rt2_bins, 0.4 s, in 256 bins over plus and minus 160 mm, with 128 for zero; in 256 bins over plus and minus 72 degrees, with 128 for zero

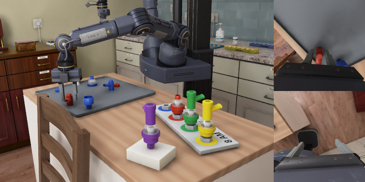R 351 -294 236, 0 0 -100, 0 -100 0, 110. L 611 432 35, 0 0 -100, -96 29 0, 39. Base. Camera 620 1621 421, -23 -93 -30, -97 25 -3

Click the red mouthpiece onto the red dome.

0 128 128 128 128 128 128 0 128 128 128 128 128 128 221 128 128 128
